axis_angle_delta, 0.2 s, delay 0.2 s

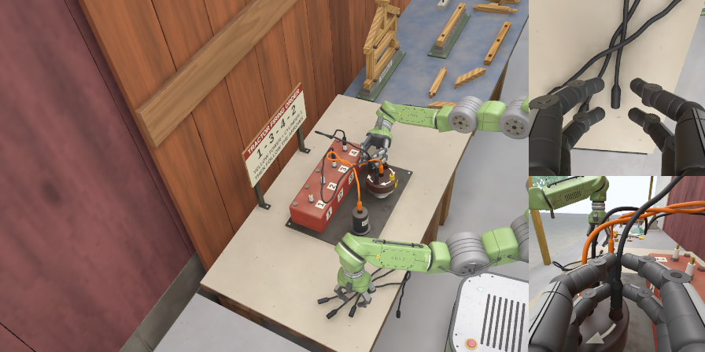R 600 -94 150, 0 100 -1, 100 0 5, 2, tips 19 -6 148, 18 12 148, -18 11 146, -18 -12 147. L 519 382 55, 0 0 -100, -100 6 0, 26, tips 19 21 147, 18 -21 147, -18 -21 147, -18 21 147. Base. Camera 271 1082 1423, 38 -57 -73, -90 -39 -16

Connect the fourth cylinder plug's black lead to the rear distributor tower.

right position: 0.0 -0.1 0.3; rotation: -0.82 0.53 0.20 0.5; gripper: 0.0; thumb: 0.0 3.1 -2.2; index: 0.0 -4.4 -3.1; middle: 0.0 -3.8 -2.5; ring: 0.0 4.0 -2.7
left position: 0.2 0.0 -0.1; rotation: 0.41 0.90 0.12 0.1; gripper: 2.6; thumb: 0.0 0.1 0.0; index: 0.0 0.0 0.0; middle: 0.0 0.0 0.0; ring: 0.0 0.0 0.0
base: 0.0 0.0 0.0
